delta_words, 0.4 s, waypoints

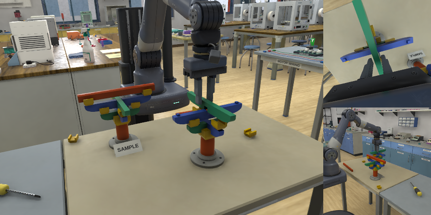R 112 247 660, 0 100 0, -92 0 -38, 26. Base. Camera 435, -2 38 93, 100 4 0

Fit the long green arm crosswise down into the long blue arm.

R right 3 up 19 near 10 tipaway 0 close 26 B500500500
